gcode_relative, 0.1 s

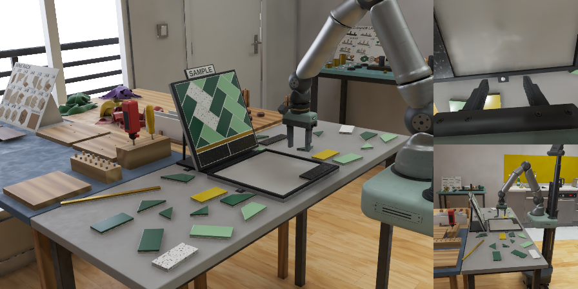R 443 26 58, 0 0 -100, 100 -2 0, 59. Base. Camera -416 1363 581, 65 -70 -31, -74 -67 -3

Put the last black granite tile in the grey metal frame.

G91 G1 X22.8 Y-14.9 Z0.2 A0.1 B0.1 C-0.3 S59.2
